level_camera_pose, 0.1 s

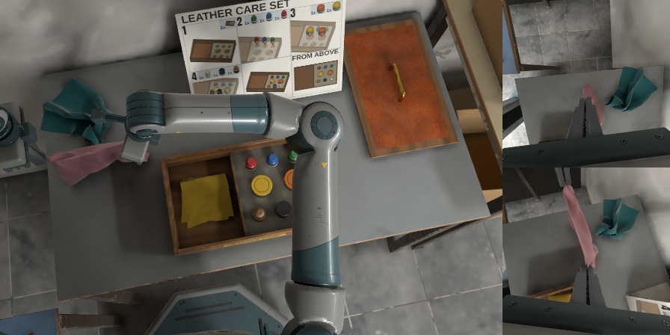R -265 1078 383, -30 95 8, 22 -1 98, 2. L -473 1057 349, 0 100 1, -25 -1 97, 2. Base. Camera 1264, 1 95 30, 100 -1 0
R434769346470595508522499598002 L382764337500600501475499597002 B500500500

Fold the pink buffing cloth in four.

R435774338470595507521500598000 L383769330500600500475500597001
